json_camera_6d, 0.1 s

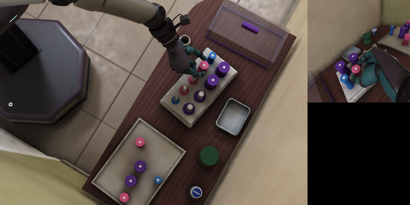R 158 -119 1396, 76 15 63, -6 98 -17, 21, tips 15 22 124, 15 71 125, 6 44 68, -10 41 59, -22 41 54. Base. Camera 1463, 0 -17 -98
{"arm": {"position": [0.158, -0.119, 1.396], "rotation": [0.647, -0.097, -0.756, -0.056, 0.983, -0.174], "gripper": 0.021, "thumb": [0.015, 0.022, 0.124], "index": [0.015, 0.071, 0.125], "middle": [0.006, 0.044, 0.068], "ring": [-0.010, 0.041, 0.059], "little": [-0.022, 0.041, 0.054]}, "base": [0.000, 0.000, 0.000]}

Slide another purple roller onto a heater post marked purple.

{"arm": {"position": [0.159, -0.120, 1.389], "rotation": [0.647, -0.097, -0.756, -0.056, 0.983, -0.174], "gripper": 0.021, "thumb": [0.015, 0.022, 0.124], "index": [0.015, 0.072, 0.125], "middle": [0.006, 0.044, 0.074], "ring": [-0.010, 0.041, 0.064], "little": [-0.022, 0.041, 0.057]}, "base": [0.000, 0.000, 0.000]}
